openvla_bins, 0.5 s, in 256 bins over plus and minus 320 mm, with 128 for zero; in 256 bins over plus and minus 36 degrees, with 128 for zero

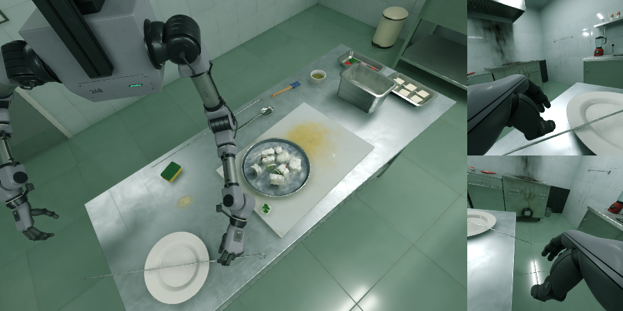R -730 282 975, 47 46 75, 8 83 -55, 59, tips 15 10 124, 24 84 126, 5 84 125, -14 84 122, -36 84 110. L -48 381 919, -41 75 51, -8 -59 80, 24, tips 15 -26 124, 22 -65 125, 5 -64 125, -11 -40 64, -27 -38 58. Base. Camera 1061, -11 -54 -83

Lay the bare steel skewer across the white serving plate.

128 128 128 128 128 128 157 128 128 128 128 128 128 128 128 128 128 128 128 128 128 128 125 112 104 128 128 128 166 128 134 128 129 121 128 128 121 128 128 128 128 128 128 129 128 128 128
